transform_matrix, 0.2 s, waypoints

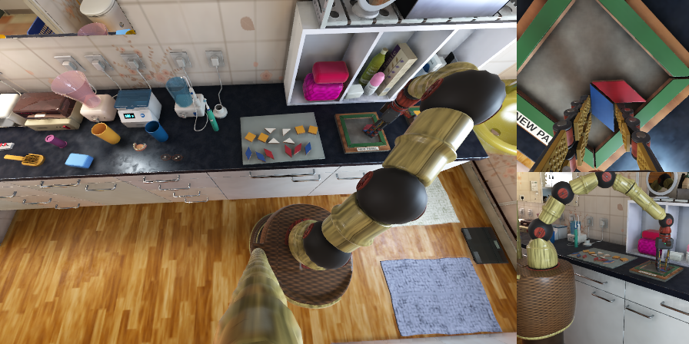R 617 -360 39, 0 0 -100, 81 -59 0, 35. Camera 35 192 813, 36 3 -93, 9 -100 0
matrix: 0.587 0.810 -0.002 0.617 0.810 -0.587 0.004 -0.360 0.002 -0.004 -1.000 0.039; gripper: 0.035

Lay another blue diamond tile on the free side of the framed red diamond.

matrix: 0.587 0.810 -0.003 0.616 0.810 -0.587 0.005 -0.360 0.002 -0.005 -1.000 0.047; gripper: 0.041
